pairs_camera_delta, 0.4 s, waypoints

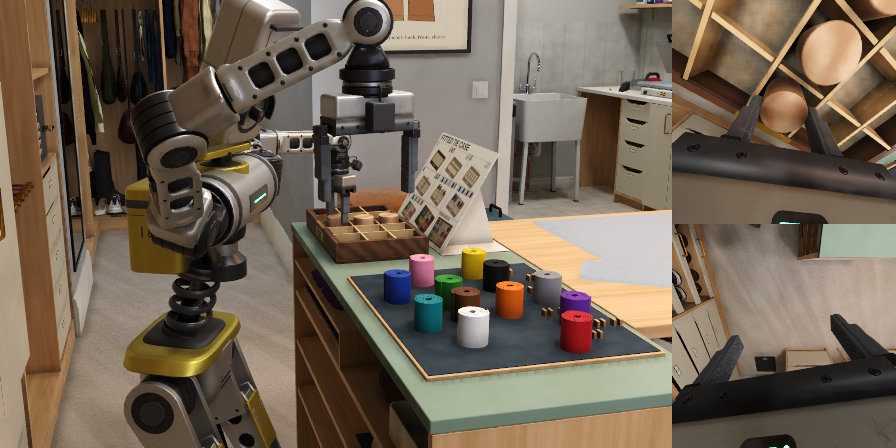R 40 -47 1049, 1 97 25, 90 -11 41, 110. L 5 -21 2229, 1 97 24, 59 19 -79, 54. Base. Camera 602, -1 -97 -24

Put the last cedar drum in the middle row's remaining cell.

R: position x=+0 y=+0 z=+0 | L: position x=+0 y=+4 z=+1 rotation rx=+0.0 ry=+0.0 rz=-0.1 grip=+11 | base forward=+0 left=+0 turn_left=+0.0
